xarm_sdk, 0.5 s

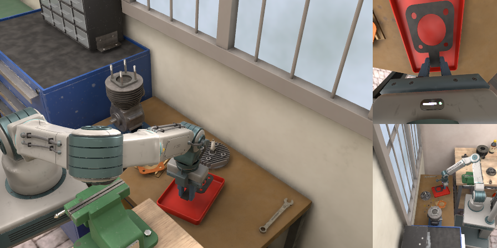R 422 -229 55, 0 1 -100, 46 -89 -1, 24. Base. Camera -38 -881 943, 45 65 -61, 83 -56 2
arm.set_servo_cartesian([421.8, -228.6, 54.9, -179.5, -0.2, 27.7])
arm.set_gripper_position(188)
base.move(0.0, 0.0, 0.0)

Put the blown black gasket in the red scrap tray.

arm.set_servo_cartesian([417.3, -226.5, 20.1, -179.5, -0.3, 27.7])
arm.set_gripper_position(0)
